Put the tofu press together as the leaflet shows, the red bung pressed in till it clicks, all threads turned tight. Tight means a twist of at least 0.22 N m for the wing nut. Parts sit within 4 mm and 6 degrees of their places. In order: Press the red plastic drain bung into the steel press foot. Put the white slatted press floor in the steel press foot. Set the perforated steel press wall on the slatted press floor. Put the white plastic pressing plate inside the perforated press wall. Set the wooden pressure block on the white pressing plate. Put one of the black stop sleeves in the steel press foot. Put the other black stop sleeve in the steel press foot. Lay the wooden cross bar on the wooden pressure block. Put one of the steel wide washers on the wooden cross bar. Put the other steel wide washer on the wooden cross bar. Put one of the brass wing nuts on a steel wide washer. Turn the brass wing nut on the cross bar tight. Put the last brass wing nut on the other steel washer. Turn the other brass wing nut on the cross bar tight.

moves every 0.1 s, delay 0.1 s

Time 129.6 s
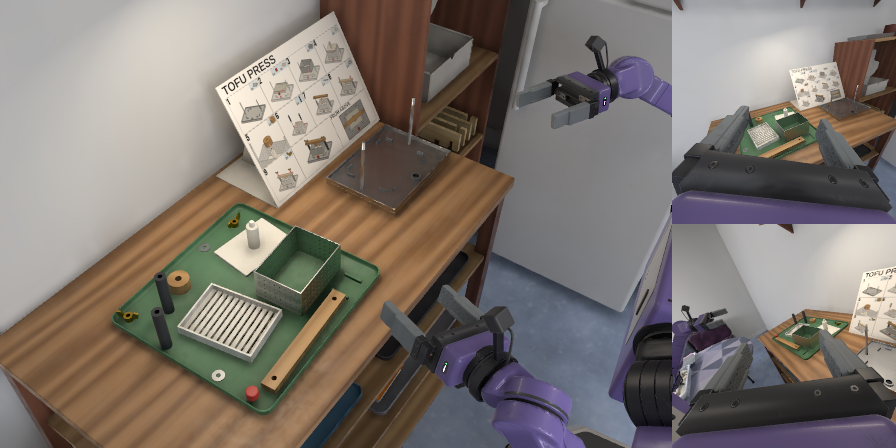C545 R596683510409507459461517590094e718723536 L530681397446509584582528550094e604732306

hold
R500497500 L500497500
R500490500e500491500 L500490500e499491500
R500481500e500481500 L500481500e499481500
R500473500e500474501 L500473500e499474500
R500471500e499472501 L501471500e498472500
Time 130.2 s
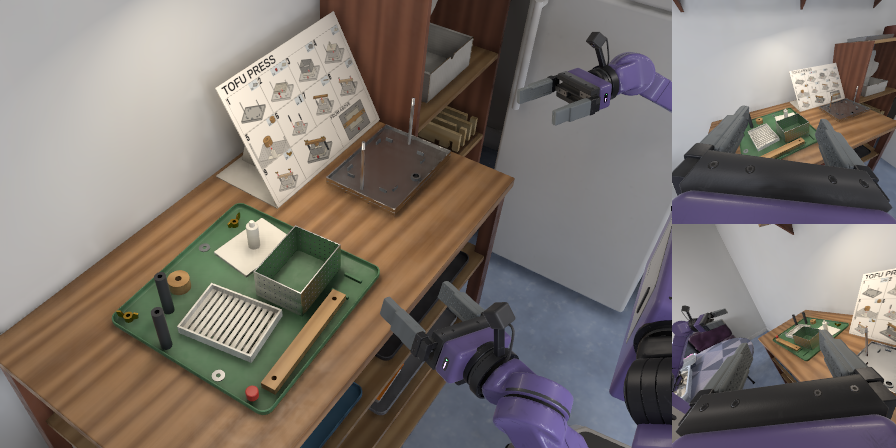C545 R596679510409507459461517590094e718718536 L530677397446509584582528549094e603727306

R500472500e499473501 L500472500e499473500
R500479500e501477498 L500479500e503477500
hold
hold
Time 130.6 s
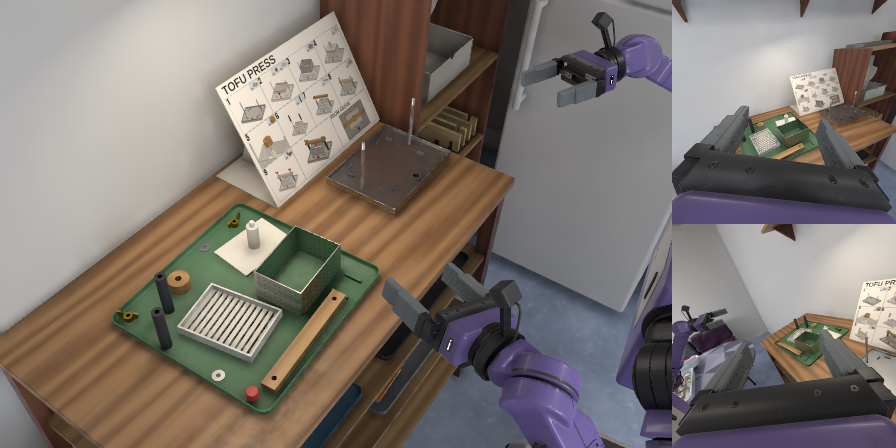C545 R596671510409507459461517590094e718711537 L530669397446509584582528549094e603720306

hold
hold
hold
B500500495
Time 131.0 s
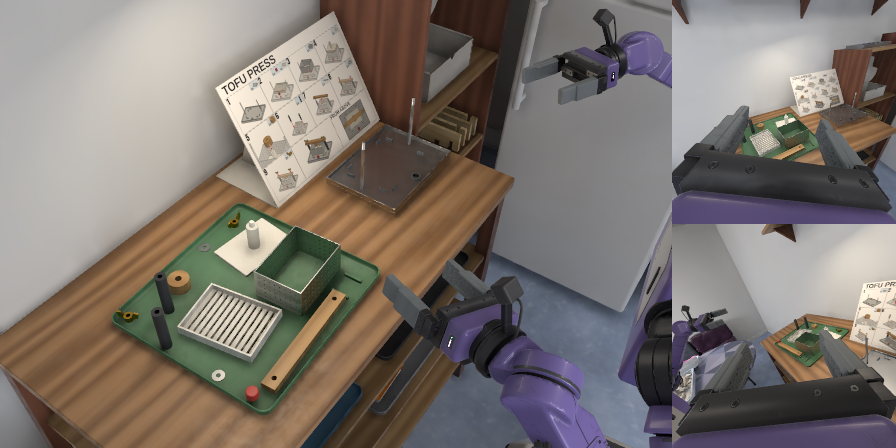C545 R596670510409507459461517590094e718709536 L530668397446509584582528550094e604719306

B500500484
B500500470
R501500501 L500500502 B500500456
B500500444
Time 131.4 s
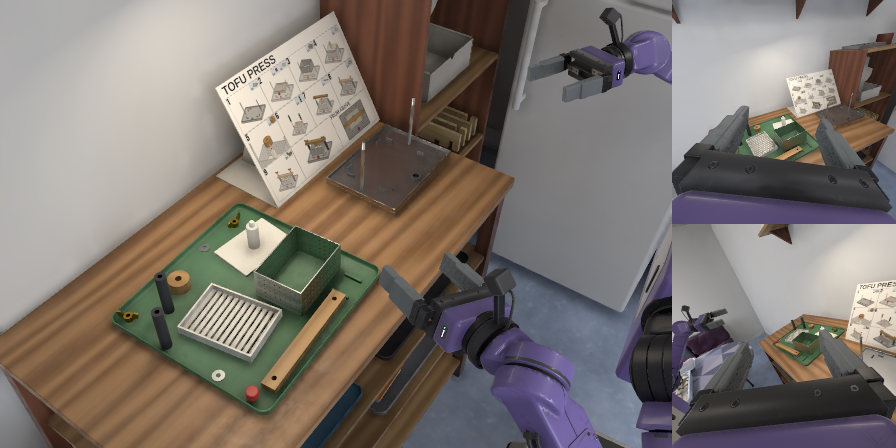C545 R600670513407507463465517592094e723709534 L529668402450509586584528546094e599719309

R501500501 B500500435
R501500501 B500500429
L500499501 B500500425
B500500425
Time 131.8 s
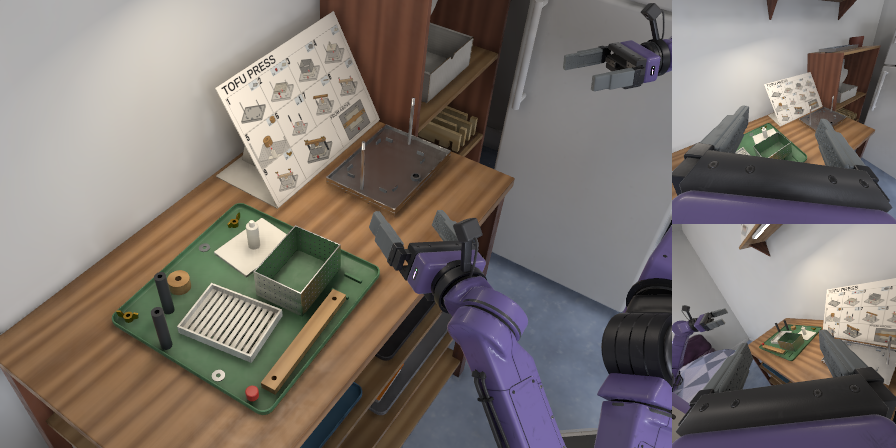C545 R619670523402507481482517597094e743710520 L529668427467509594591528530094e580719322

B500500427
B500500432
L500500499 B500500440
B500500451
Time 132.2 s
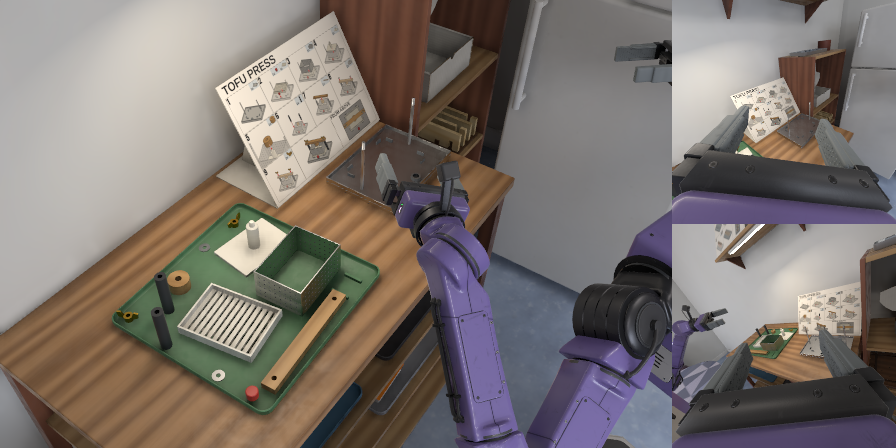C545 R643670530400507502503517598094e764710500 L534668456488509599596528509094e561719342

B500500464
R499500499 B500500477
L499500499 B501500491
R498500499 L499500498 B509500499
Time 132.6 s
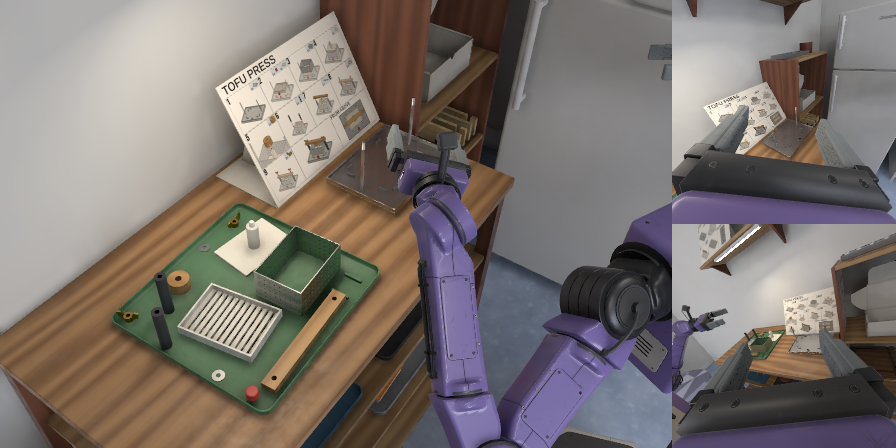C545 R656670531401507514515517597094e773710488 L539668470499509600596528498094e554719354

B522500501
B536500499
B547500498
B556500498
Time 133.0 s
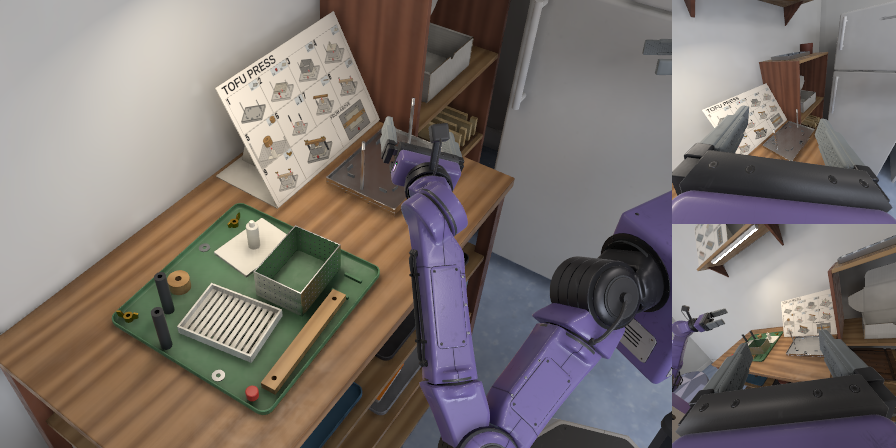C545 R653669537401507514515517597094e769710495 L536668477500508600596528498094e550719362

B561500498
B561500497
B557500497
B549500498
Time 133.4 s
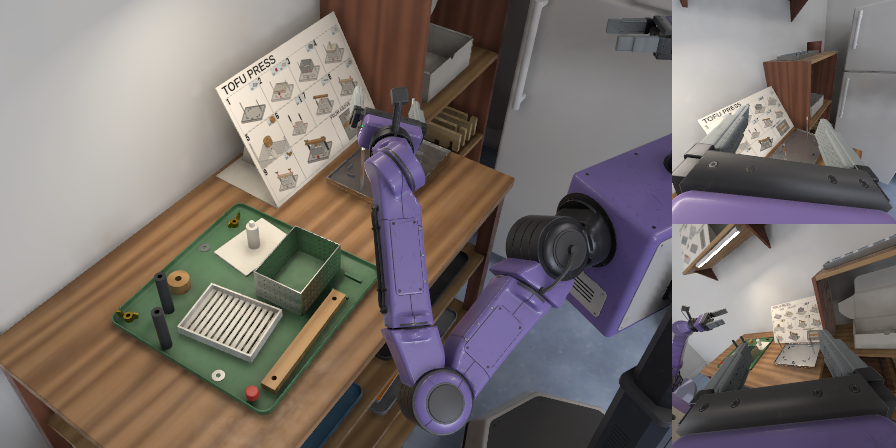C545 R641670560401507515516517597094e757709516 L524668500500509600596528497094e537719384

B538500498
B525500499
B511500499
hold
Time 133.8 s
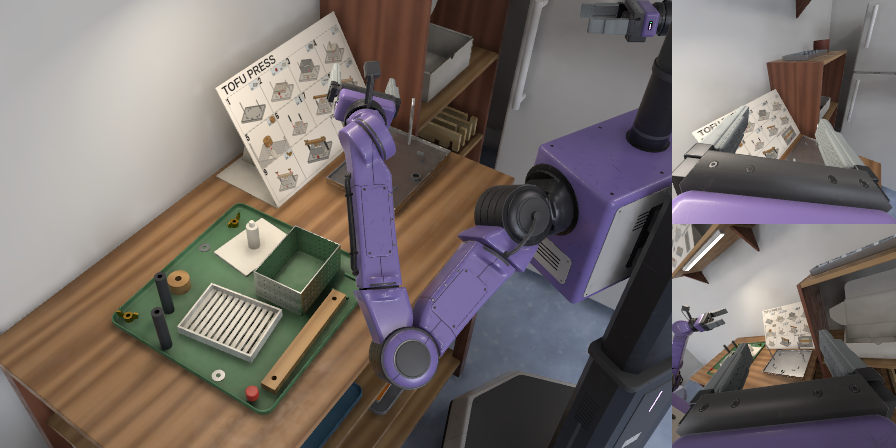C545 R633670576401507515516517597094e750709530 L516668517501509600596528497094e529719400

R502498497
hold
hold
hold
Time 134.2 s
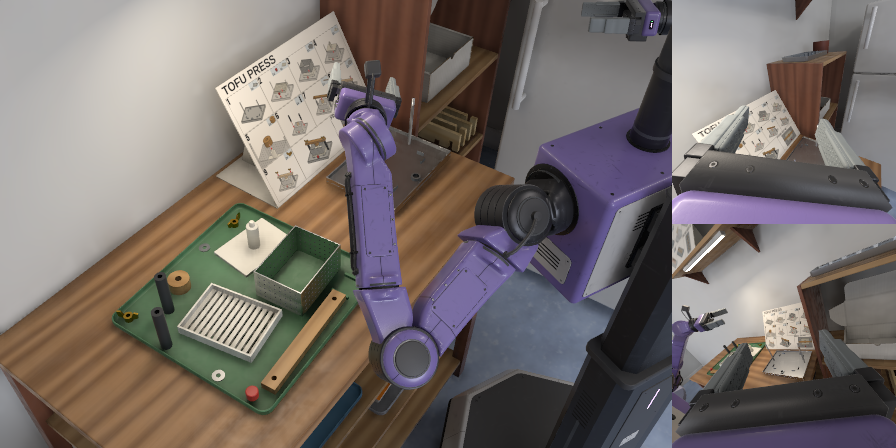C545 R634669575401507515516517597094e750709531 L516668516501509600596528497094e529719400

hold
hold
hold
hold
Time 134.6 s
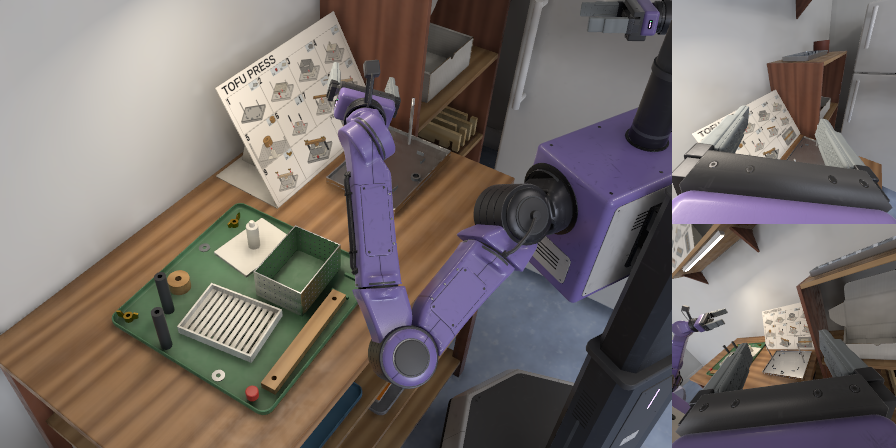C545 R634670575401507515516517597094e750709531 L516668516501509600596528497094e529719400

hold
L499501500499499499500
L492508498496497496500
L480520494491493491500
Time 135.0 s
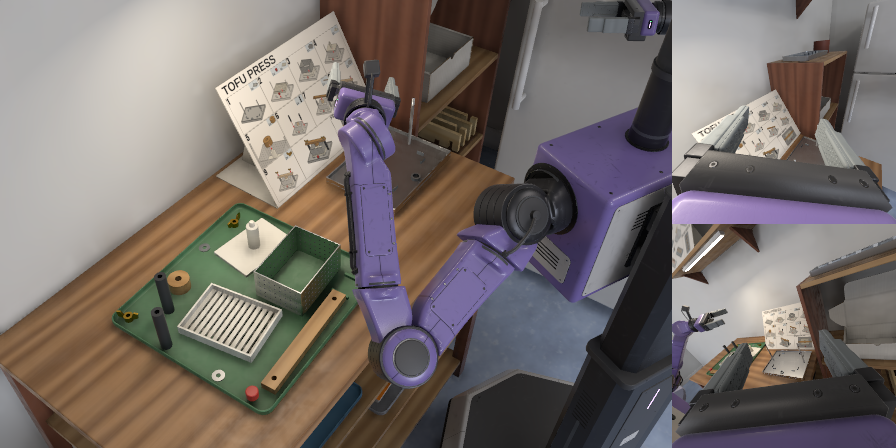C545 R634670576401507515516517597094e750709531 L516668516500509600596527497094e529719400

L463536488484486484500
L447552478477478476500
L434566463471469468500
L426575444468458462500
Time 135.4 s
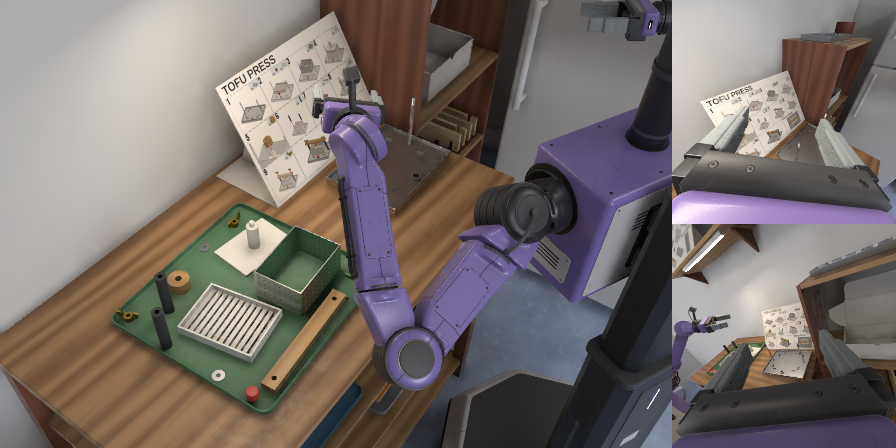C545 R634670576401507515516517597094e750709531 L505679513490526596599512507094e530717397

L423577424467447459500
L427572404468436459500e510465481
L436560389471427462500e508460484
L449545380475421467500e507458487
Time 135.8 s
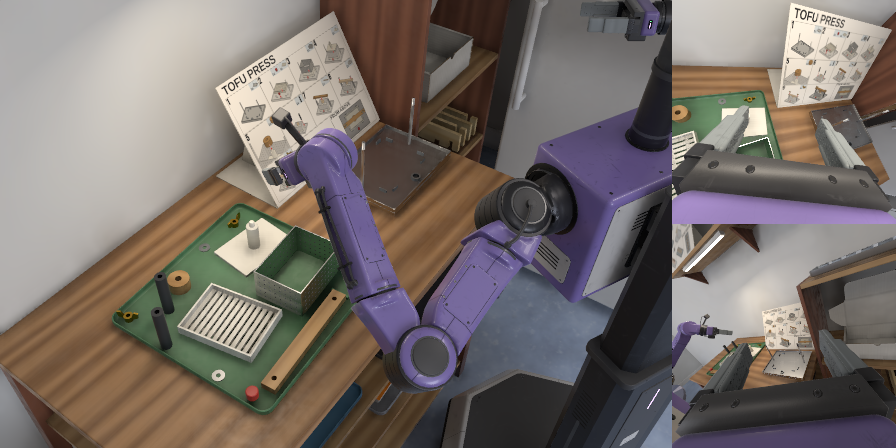C545 R634670576401507515516517597094e750709531 L480704491466568565578481560094e534708391

L462528381479418475500e505457490
L475512389482420484500
L486500404485426492500
L494492422487435499500
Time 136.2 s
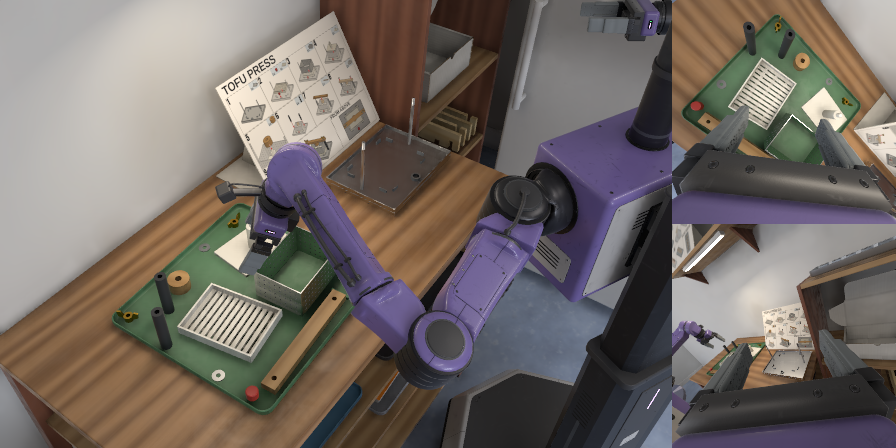C545 R633670575401507515516517597094e750709531 L465717451460591507492489599094e537695387

L499489441490447502500
L500489459492461504500
L501492476495476503500
L500496489
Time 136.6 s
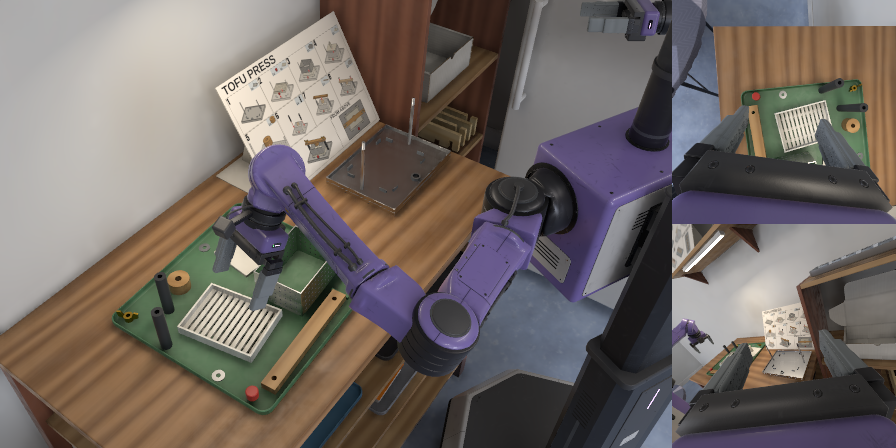C545 R634670576401507515516517597094e750709531 L463714428468590471432499573094e537686386

hold
hold
L500500500500499500500
hold
